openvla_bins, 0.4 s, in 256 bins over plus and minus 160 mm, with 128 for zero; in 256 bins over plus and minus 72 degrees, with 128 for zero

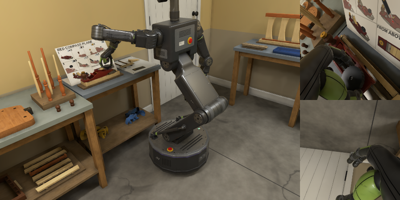R 370 -56 2170, -12 -50 86, -13 86 49, 70, tips 15 5 124, 24 89 125, 6 90 126, -10 40 66, -22 39 60. L -333 -268 1759, 7 88 46, 87 -28 40, 46, tips 16 -16 124, 24 -77 125, 6 -77 125, -10 -40 64, -21 -39 58. Base. Camera 1443, -7 -88 -48

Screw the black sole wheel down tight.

128 128 128 128 128 128 185 128 128 128 128 128 128 128 128 128 128 128 128 128 128 128 129 130 127 135 202 167 82 128 127 127 129 129 128 128 130 128 128 128 125 128 127 127 128 128 128
